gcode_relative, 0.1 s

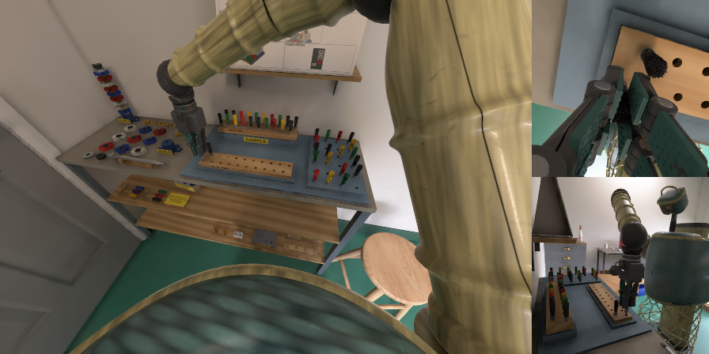R 559 378 90, 0 0 -100, 5 -100 0, 8. Base. Camera 128 20 485, 66 17 -73, 25 -97 0

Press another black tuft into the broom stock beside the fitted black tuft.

G91 G1 X0.8 Y-0.6 Z-3.4 A0.0 B0.0 C0.0 S0.5
